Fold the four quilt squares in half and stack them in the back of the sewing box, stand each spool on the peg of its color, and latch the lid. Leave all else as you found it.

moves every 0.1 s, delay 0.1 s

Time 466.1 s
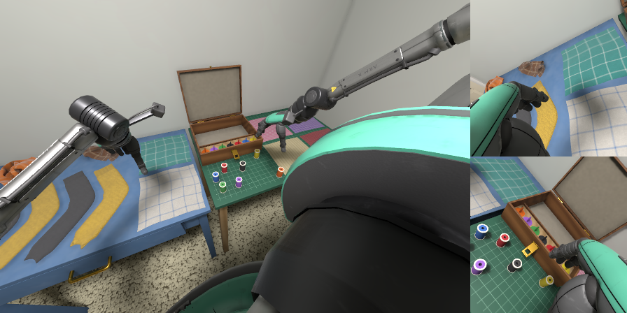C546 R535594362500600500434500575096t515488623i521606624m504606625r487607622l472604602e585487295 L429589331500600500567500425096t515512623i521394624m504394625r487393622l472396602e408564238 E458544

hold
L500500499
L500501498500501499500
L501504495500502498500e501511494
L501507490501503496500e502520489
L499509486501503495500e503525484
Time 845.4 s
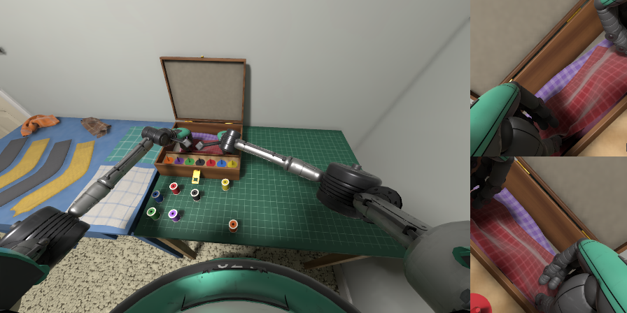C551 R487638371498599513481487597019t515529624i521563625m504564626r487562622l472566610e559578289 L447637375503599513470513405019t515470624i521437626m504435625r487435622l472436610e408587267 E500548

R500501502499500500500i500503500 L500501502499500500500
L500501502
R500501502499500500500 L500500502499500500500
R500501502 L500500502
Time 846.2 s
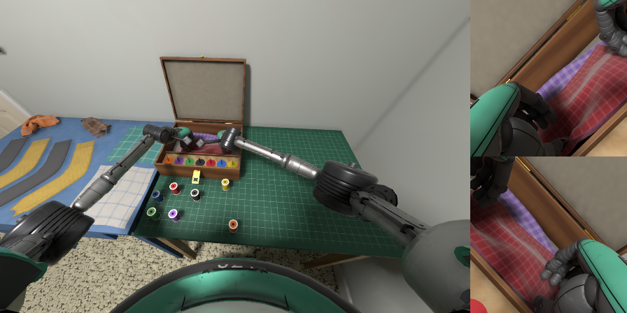C551 R487639373498599510481489598022t515528624i521565625m504565625r488566622l472568610e557577289 L447638377503599510470511405022t515472624i521435626m504435625r487434622l472432609e410586269 E500548

L500500500
hold
L500500500
hold
L500500500
R500499500499500500500 L500499500
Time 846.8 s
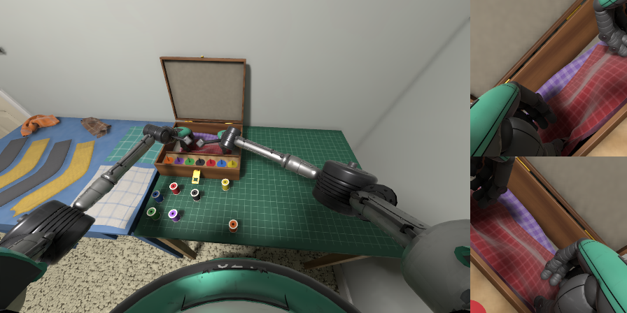C551 R487639373498599510481489598022t515528624i521565625m504565625r488566622l472568610e557577289 L447638377503599510470511405022t515472624i521435626m504435625r487434622l472432609e410586270 E500548

R500497500 L500497500
R500494500 L500494500
R500492500 L500492500499500500500
R500490500 L500490500
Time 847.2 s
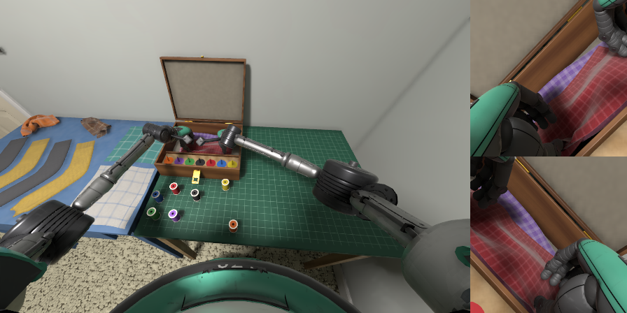C551 R487637373498600510481490598022t515528624i521565625m504565625r488566622l472568610e557576290 L447636377503599510470510405022t515472624i521435626m504435625r487434622l472432609e409585270 E500548

R500489500499500500500 L500489501499500501500
R501488501498500500500 L500488502
R501488502498500500500 L501488502498500500500
R501488503498500500500 L500488503
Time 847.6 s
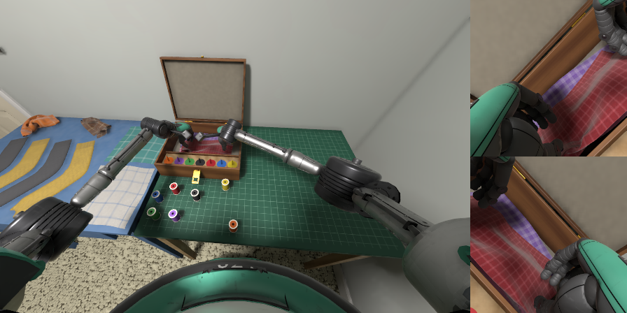C551 R487632373498600508481492598022t515528624i521565625m504565625r488566622l472568610e558575291 L447631378502600508470508405022t515472624i521435626m504435625r487434622l472432609e409584271 E500548

R500488505498500500500 L500489505498500500500
R500489507498500500500 L500489506497500500500
R500491507498500500500 L500491506497500500500
R500493506498500500500 L499493506
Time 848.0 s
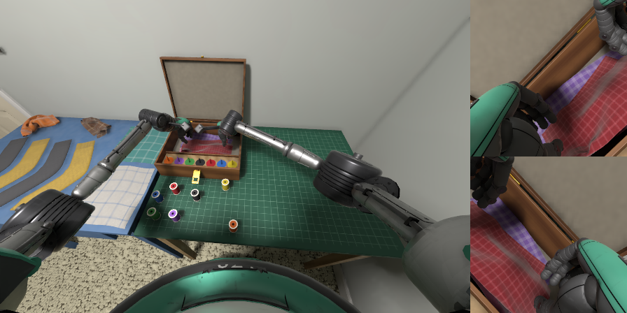C551 R488627376498600504481495598022t515528624i521565625m504565625r488566622l472568610e556572292 L447627380502600504470505405022t515472624i521435626m504435625r487434622l472432609e410581275 E500548

R500495505 L499495505499500500500
R501496503 L500496503
R500498501
hold
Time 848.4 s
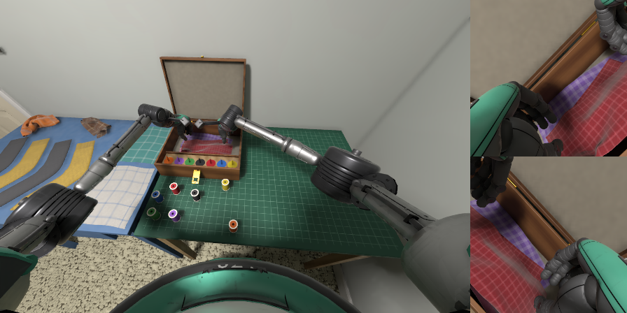C551 R488626377498600503481496598022t515528624i521565625m504565625r488566622l472568610e555571293 L447625381502600503470504405022t515472624i521435626m504435625r487434622l472432609e411580277 E500548

hold
R500501500499500500500 L499501500499500500500
R500503500498500500500 L499503501498500500500
R500506500497500500500 L500506502497500500500
R500508499495500500500 L500508503495499500500
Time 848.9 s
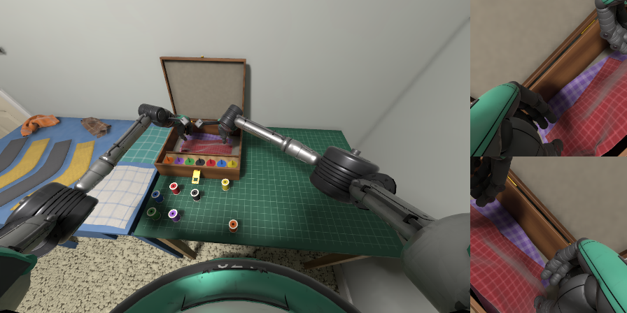C551 R488627377498600501481498598022t515528624i521565625m504565625r488566622l472568610e554571293 L447626382502600501470502405022t515472624i521435626m504435625r487434622l472432609e412580278 E500548

R501510500494500500500 L500510503494499500500
R501511500494500501500 L500511503494500501500
R500512500494500501500 L500513502494500501500
R501513500494500500500 L500512501494500500500
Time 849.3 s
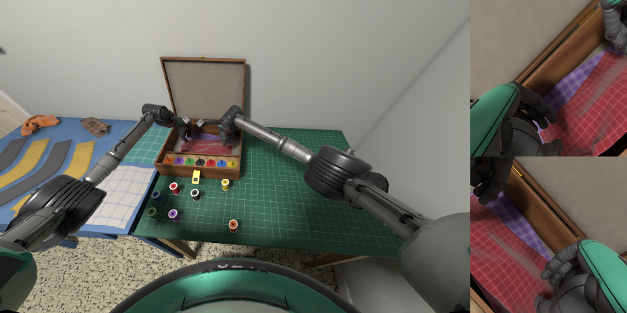C551 R488631377497600494481506598022t515528624i521565625m504565625r488566622l472568610e551570293 L446630382501600493471494405022t515472624i521435626m504435625r487434622l472432609e416579281 E500548

R500512500496500500500 L500512500496500500500
R500512500498500500500e493496501 L500511500
R500512499e495496502 L500512500499500500500
R500511500e494497500 L500512500
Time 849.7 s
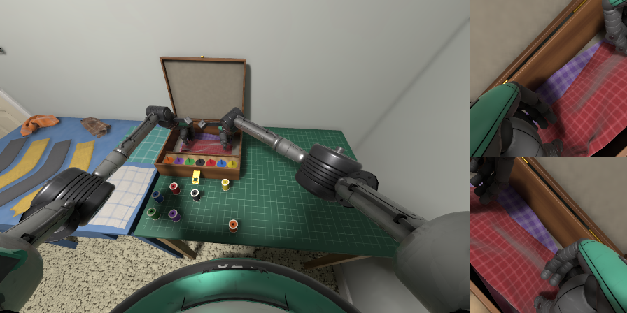C551 R488637377497599487481512597022t515528624i521565625m504565625r488566622l472568610e546569294 L446636383501599487471488405022t515472624i521435626m504435625r487434622l472432609e420577284 E500548

R500510500500500500500e493498500 L500510500
R500509500499500500500e493498500 L500510500
R500507500e495499500 L500508500
R500505500e496499500 L500504500499500500500
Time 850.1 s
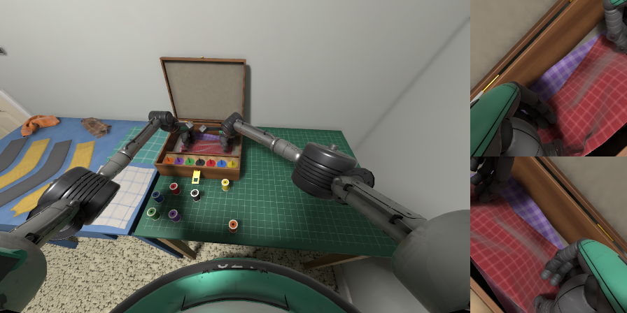C551 R488642377497599486481513597022t515528624i521565625m504565625r488566622l472568610e543568294 L447641383501599486471487405022t515472624i521435626m504435625r487434622l472432609e422578285 E500548

Re498498500 L500502500
hold
R500500500
hold
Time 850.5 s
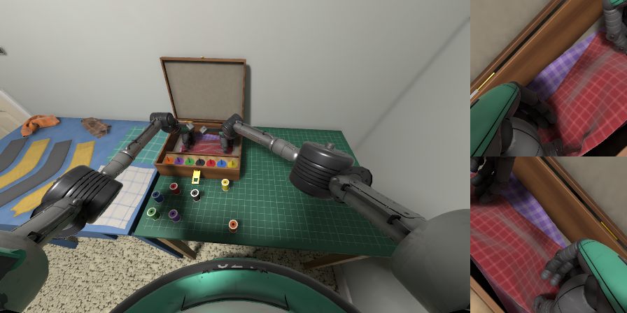C551 R488643377497599486481513597022t515528624i521565625m504565625r488566622l472568610e542567294 L447642383501599486471487405022t515472624i521435626m504435625r487434622l472432609e423577285 E500548

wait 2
R500500500
R500501500
L500500499
L500501499
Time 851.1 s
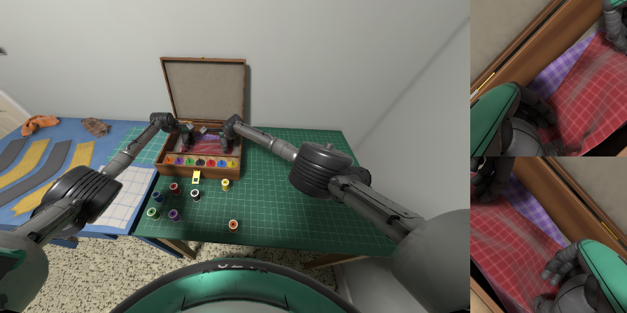C551 R488643377497599486481513597022t515528624i521565625m504565625r488566622l472568610e542567294 L447642383501599486471487405022t515472624i521435626m504435625r487434622l472432609e423578285 E500548

R500501499
hold
L500500500
R500501500
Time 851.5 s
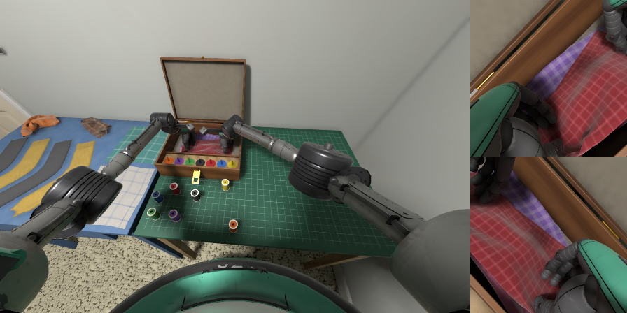C551 R488644377497599486481513597022t515528624i521565625m504565625r488566622l472568610e542568294 L446643383501599486471487405022t515472624i521435626m504435625r487434622l472432609e423578285 E500548

L500500500
hold
L500501500
R500501499
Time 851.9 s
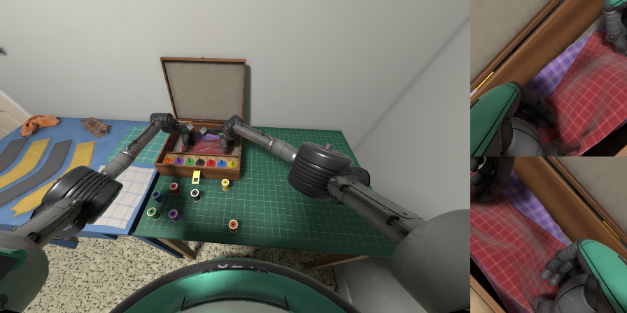C551 R488644377497599486481513597022t515528624i521565625m504565625r488566622l472568610e541568294 L446643383501599486471487405022t515472624i521435626m504435625r487434622l472432609e423578285 E500548

hold
R501501500
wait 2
Rm501501500
L500501500
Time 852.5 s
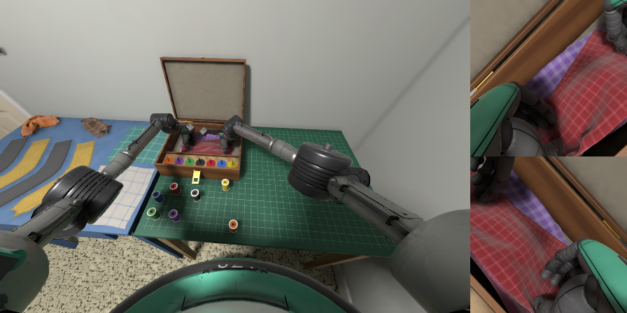C551 R488644377497599486481513597022t515528624i521565625m504565625r488566622l472568610e541568294 L446643383501599486471487405022t515472624i521435626m504435625r487434622l472432609e423578285 E500548

L500502500
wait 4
Rm499501500
L500501499
hold
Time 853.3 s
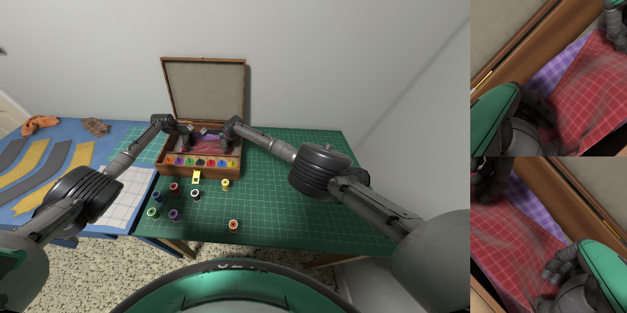C551 R488644377497599486481513597022t515528624i521565625m504566625r488566622l472568610e541568294 L446644383501599486471487405022t515472624i521435626m504435625r487434622l472432609e423578285 E500548

L500500500
hold
R500501500m500500501
hold
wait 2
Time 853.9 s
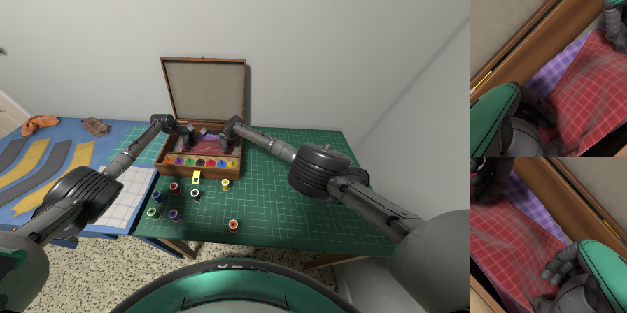C551 R488644377497599486481513597022t515528624i521565625m504565625r488566622l472568610e541568294 L446644383501599486471487405022t515472624i521435626m504435625r487434622l472432609e423578285 E500548

hold
L500501501
R500500501501499500500
R500500503502499501500i500501500m501501500 L500500502501500500500
R500501504502499501500 L500500503
R500501505502499501500 L500501504501499500500
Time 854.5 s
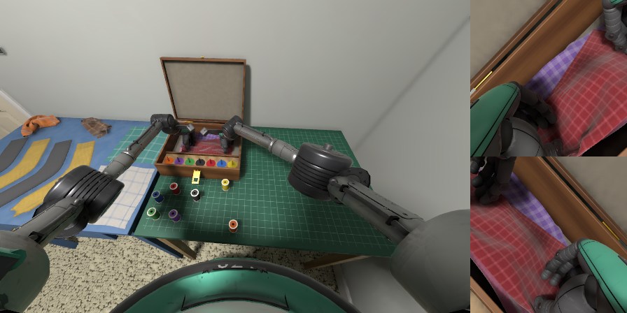C551 R488644378496599488480511597022t515528624i521565625m504565625r488566622l472568610e541568294 L446644383501599486471487405022t515472624i521435625m504435625r487434622l472432609e424578286 E500548

R499500505502498501500 L500501505t499500501
R499500505503498501500i500502501m500502501 L500501505501499500500
R500501506503498501500 L500501505m500499500
R500501506503498502500i500500501 L500501504502500501500
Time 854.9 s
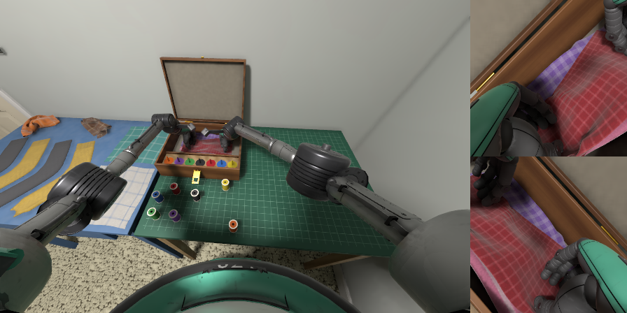C551 R488645380495600492477507597023t515528624i521566626m505565625r488566622l472568610e540568293 L447644386501599488472488405022t515473625i521435625m504435625r487434622l472432609e425576287 E500548

R500500505503498502500m499501500 L500501504
R500501505502498501500i500500499m499501500 L500501504501500500500t500499499i499499500
R500501506502498501500i500500499 L501500505501499500500t500498499
R499501506503498501500 L500501505501499500500i500498500
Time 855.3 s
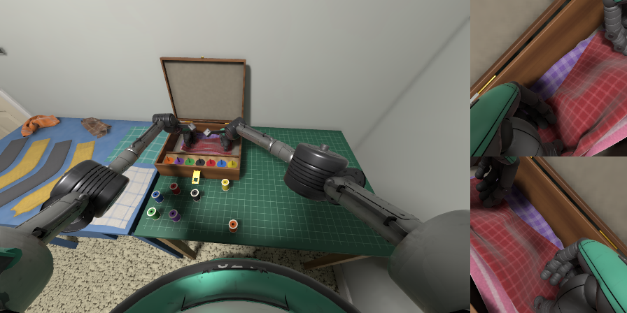C551 R488645383493600495473503596023t515528624i521565625m504566625r488566622l472568610e538567293 L447644387501599490473490404021t515472624i520436625m504435625r487434622l472432609e427576288 E500548

R499501505503499501500 L500501505m500498501
R500501505503499501500 L500501504501500500500t500501500
R500501505503498501500t500501500m500501501 L501500504502499500500
R500501506503498501500 L500501504i500498501
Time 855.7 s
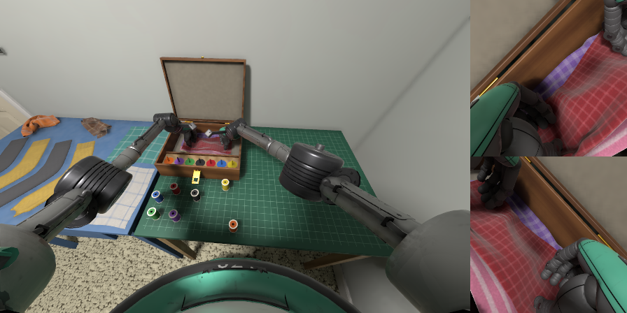C551 R487645385492600500471498596023t515528624i521566625m504566625r488566622l472568610e536567293 L447644389501600492473492404022t515472624i521435625m504435625r487434622l472432609e428575290 E500548

R500501506503498501500 L500501505
R500501505502498501500 L500501505501500500500m499498501
R500502503502499501500t499502500 L500501503
Rm500500499 L500501502
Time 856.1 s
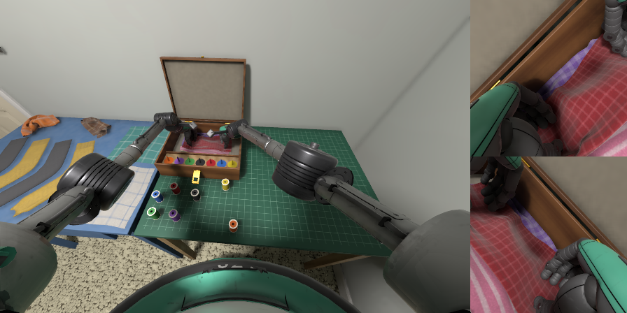C551 R487644387490599503469494595024t515527624i521566625m504566626r488566622l472568610e534566293 L447644391501600493474494404022t515472624i521435626m504435625r487434622l472432609e429574291 E500548

Rm500499499 L500501502
hold
Rt499502500 Lm500499501
L500501501
Rt499503500 Lm501499501
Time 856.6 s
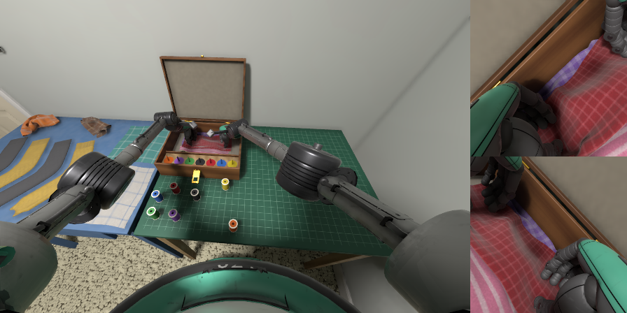C551 R487644387490599503469494595023t515528625i521566625m504565625r488566622l472568610e535566293 L447644391501600493474494404022t515472624i521435626m503435626r487434622l472432609e430573291 E500548

hold
Re489494498
R501501501 L500500500i501499500m500498500
R501498501 L500498500501500500500
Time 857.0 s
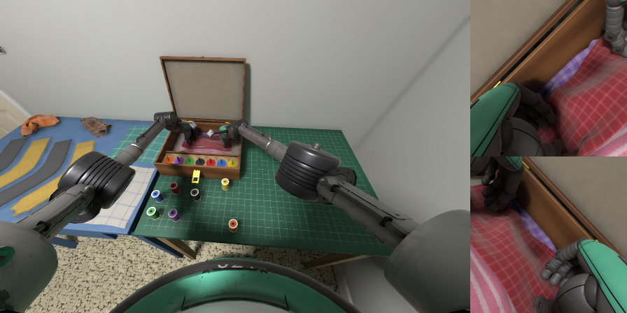C551 R487644387490599503469494595022t515528625i521566625m504565625r488566622l472568610e533566293 L447644392501600493474493404022t515472624i521434626m504435626r487434622l472432609e430573292 E500548

R500494501501500500500 L500495500m500498500
R501489499 L500490500501500500500i500501500m500499500
R500487496501500499500t501499499 L500488498502500500500i499501500m500501500
R500486494501501499500t501498500 L500486497502500499500
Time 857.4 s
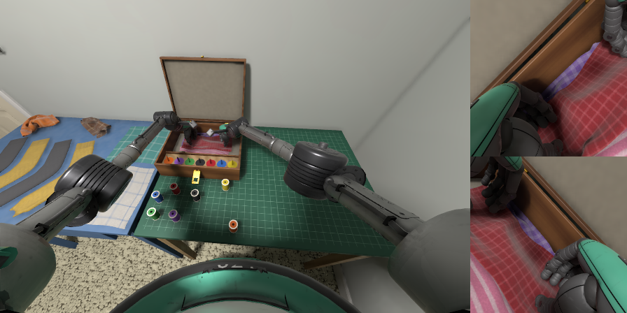C551 R487641387491599504469493595020t514530625i521566625m504565625r488566622l472568610e543567294 L447641391501600495474495404023t515472624i522434626m504433626r487434622l472432609e427575288 E500548

R500485494501501499500 L499485497502500499500
R501485495501502499500e520496504 L499485496502500500500
R501486495501502499500e516495504 L499485496503500500500
R501486494501502499500 L500486495503500500500
